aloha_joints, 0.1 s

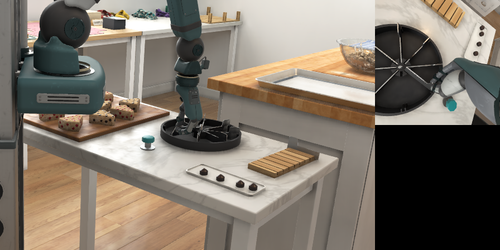R joints -22 32 130 17 87, 386 171 57, -26 54 -80, 34 -72 -60, 0, tips 15 41 123, 24 53 124, 7 54 124. Torso joints 670. Base. Camera 57 -1306 534, 22 93 -30, 98 -20 8
[-0.389, 0.565, 2.278, 0.301, 1.521, 0.00, 0.015, 0.041, 0.123, 0.024, 0.053, 0.124, 0.007, 0.054, 0.124, 0.670, 0.000, 0.000, 0.000]

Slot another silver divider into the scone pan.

[-0.412, 0.560, 2.278, 0.306, 1.528, 0.00, 0.016, 0.055, 0.118, 0.022, 0.046, 0.121, 0.006, 0.046, 0.120, 0.669, 0.000, 0.000, 0.000]
